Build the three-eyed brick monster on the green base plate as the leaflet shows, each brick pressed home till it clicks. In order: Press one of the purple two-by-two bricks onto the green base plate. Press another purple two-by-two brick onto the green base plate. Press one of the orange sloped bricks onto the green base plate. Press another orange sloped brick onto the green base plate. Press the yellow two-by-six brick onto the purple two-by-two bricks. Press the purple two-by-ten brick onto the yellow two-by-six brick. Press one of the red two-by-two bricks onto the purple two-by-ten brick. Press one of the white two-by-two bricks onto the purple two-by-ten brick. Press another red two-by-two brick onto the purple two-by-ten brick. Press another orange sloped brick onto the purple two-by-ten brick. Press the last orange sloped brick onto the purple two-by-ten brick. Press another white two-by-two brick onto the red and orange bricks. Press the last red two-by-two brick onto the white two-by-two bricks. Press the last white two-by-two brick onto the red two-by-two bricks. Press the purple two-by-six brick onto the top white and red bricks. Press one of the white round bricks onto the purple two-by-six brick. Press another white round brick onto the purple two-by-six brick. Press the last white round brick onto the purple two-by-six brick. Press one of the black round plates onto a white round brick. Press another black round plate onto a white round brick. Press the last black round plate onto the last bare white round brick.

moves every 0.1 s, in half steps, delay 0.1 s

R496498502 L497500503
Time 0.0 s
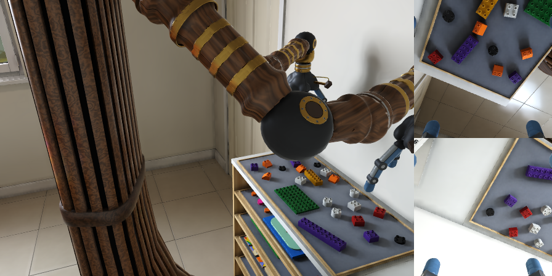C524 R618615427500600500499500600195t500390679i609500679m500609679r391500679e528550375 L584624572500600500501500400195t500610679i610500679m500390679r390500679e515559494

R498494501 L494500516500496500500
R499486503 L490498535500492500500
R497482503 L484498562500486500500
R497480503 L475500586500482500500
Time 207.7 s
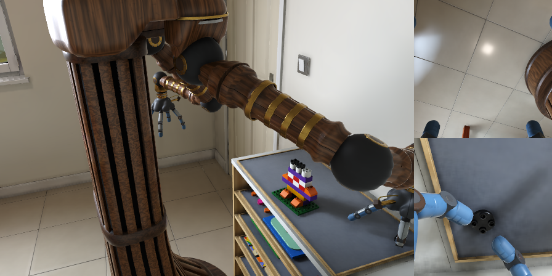C524 R639684458500600500554500584040t500470662i646500658m500530663r354500657e565579393 L427687704500600500599500490195t500610679i610500679m500390679r390500679e496624628

R498498501
hold
hold
R499512498t500505500m500494500e505502506
R499524498t500511500m500489500
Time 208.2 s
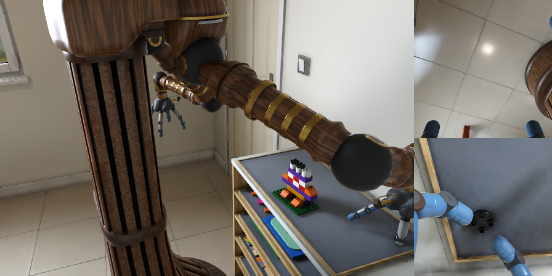C524 R639685458500600500554500584038t500471662i646500658m500529663r354500657e565579393 L427687704500600499599500490195t500610679i610500679m500390679r390500679e496624628

R499518498t500501499i499500501m500497498r501500501
R498506501t500500501i500500499m500499499r501500500
Rt500501500i500499500m500499499
R498498501t500505499i496500503m500494499r502500501
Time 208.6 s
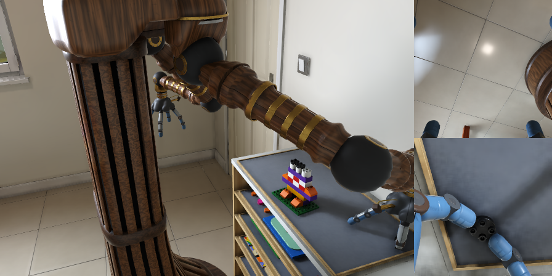C524 R639688458500600500554500584030t500475663i645500658m500524662r356500659e566580394 L427687704500600499599500490195t500610679i610500679m500390679r390500679e496624628

Ri493500505r502500502
Rt500500499i501500500m501500500r495500495
R497498499t500502499i499500501m500498498r496500497
R497494499i497500503r500500499
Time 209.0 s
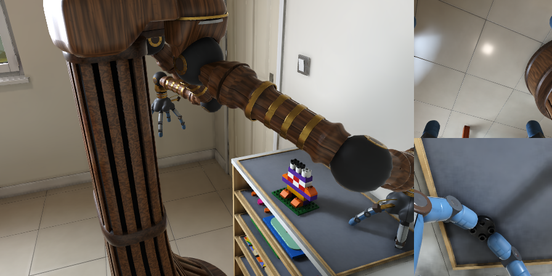C524 R639688458500600500554500584026t500477662i642500660m500522662r360500663e566580394 L427687705500600499599500490195t500610679i610500679m500390679r390500679e496624628

R497474499i492500506m500497498r503500502
R493450503500502500500i492500506r505500503
R470434522500508500500i492500506r508500506e501470487
R449432543500514500500i493500505r508500506e497470484
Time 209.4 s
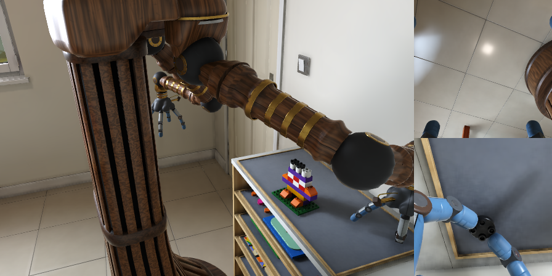C524 R638680459500600500556500583025t500478663i635500666m500522662r363500665e565578392 L427687704500600500599500490195t500610679i610500679m500390679r390500679e496624628

R438432552500516500500i493500505r508500505e500476489
R437434555501516502500e502482495
R437434555501516502500e504484498
R436436553501516502500r502500501e507484501
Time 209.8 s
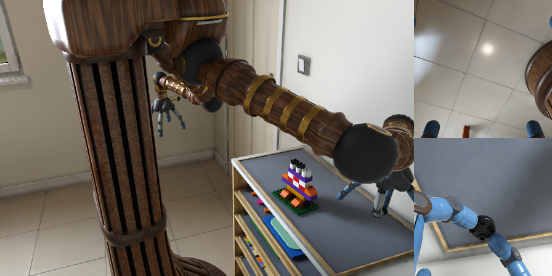C524 R623664472501600500566499575025t500478663i628500671m500522662r372500670e564571388 L427687705500600500599500490195t500610679i610500679m500390679r390500679e496624628

R434436554501516502500e511484506
R435436556501516502500e516486510
R433436556501516502500
R433440556501516502500
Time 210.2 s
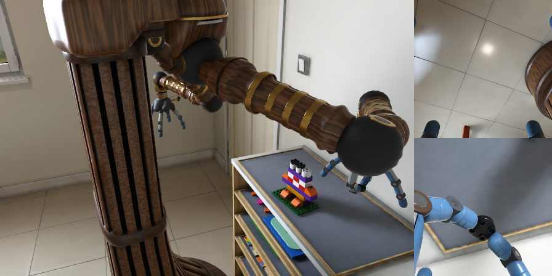C524 R609650484501600500575499566025t500478663i627500672m500522662r373500671e566567389 L427687705500600499599500490195t500610679i610500679m500390679r390500679e496624628

R428452559499518503500
R423466563499518503500e532504536
R420482567501518502500e532512543
R421496568501520502500e534526551
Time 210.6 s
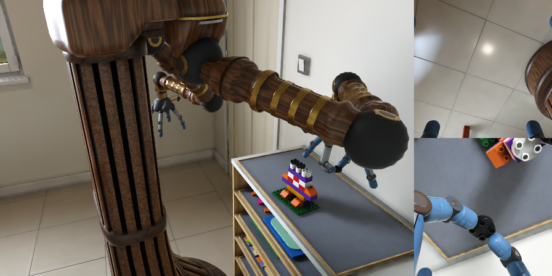C524 R593642497501600500584499554025t500478663i627500672m500522662r373500671e572568395 L427687705500600500599500490195t500610679i610500679m500390679r390500679e496624628

R425512562501518502500e530536552
R436526553501516502500e524538548
R456532535501510502500
R475532518501504502500
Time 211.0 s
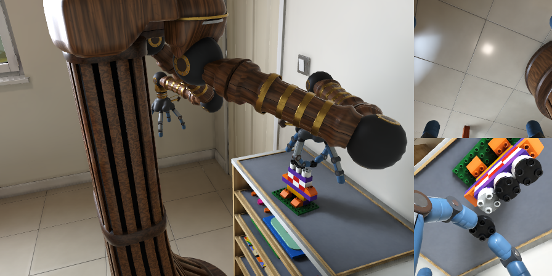C524 R580646508500600499590500544025t500478663i627500671m500522662r373500671e576574403 L427687705500600499599500490195t500610679i610500679m500390679r390500679e496624628

R489518505
R496506500502500499500
hold
R499498498
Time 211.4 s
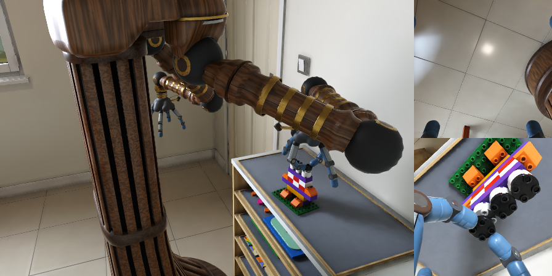C524 R578650510500600500590500543025t500478663i627500672m500522662r373500671e576578406 L427687705500600499599500490195t500610679i610500679m500390679r390500679e496624628

hold
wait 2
R500500496
hold
hold
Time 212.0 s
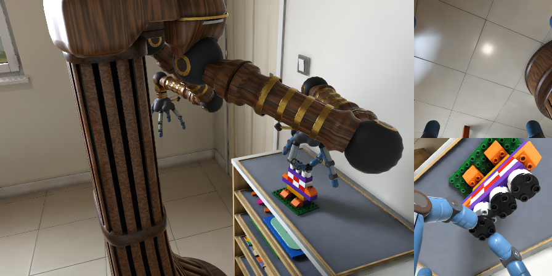C524 R579650509500600500590500543025t500478663i627500672m500522662r373500671e576578405 L427687705500600499599500490195t500610679i610500679m500390679r390500679e496624628

hold
R495502504499500503500
R493506508501500506500
hold
